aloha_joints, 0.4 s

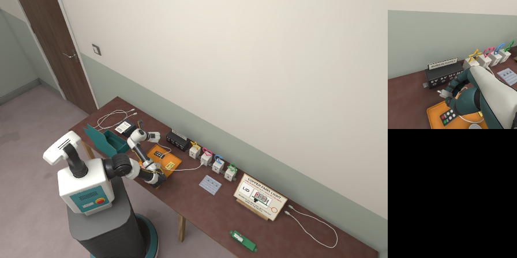R joints -4 33 121 -13 -106 116, 368 -466 206, 44 -13 -89, -26 -96 1, 6, tips 15 38 124, 24 59 126, 6 59 125, -10 43 56, -22 42 51. Torso joints 430. Base. Camera -747 -210 1617, 58 -30 -76, -41 -91 4
[-0.077, 0.570, 2.117, -0.218, -1.854, 2.016, 0.06, 0.015, 0.038, 0.124, 0.024, 0.059, 0.126, 0.006, 0.059, 0.125, -0.010, 0.043, 0.056, -0.022, 0.042, 0.051, 0.430, 0.000, 0.000, 0.000]

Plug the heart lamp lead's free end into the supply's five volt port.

[-0.111, 0.763, 1.975, 0.319, -1.766, 2.548, 0.00, 0.018, 0.062, 0.114, 0.021, 0.046, 0.121, 0.006, 0.047, 0.120, -0.010, 0.043, 0.056, -0.022, 0.042, 0.050, 0.430, 0.000, 0.000, 0.000]
